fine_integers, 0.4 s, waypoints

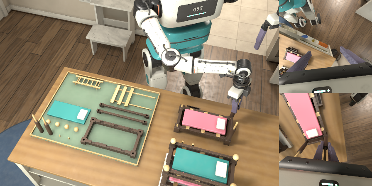R 556 62 132, 14 9 -99, -52 86 0, 19. L 380 280 333, 0 0 -100, 0 100 0, 128. Base. Camera 1118 -606 1235, -57 19 -80, 31 95 0
55578,6186,13243,-7961,28685,698,1855,38025,28001,33345,8,-31415,-1,12800,0,0,0

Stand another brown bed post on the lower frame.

55604,6208,12365,-7977,28684,686,839,38025,28002,33347,9,-31415,-2,12800,11,-1,0
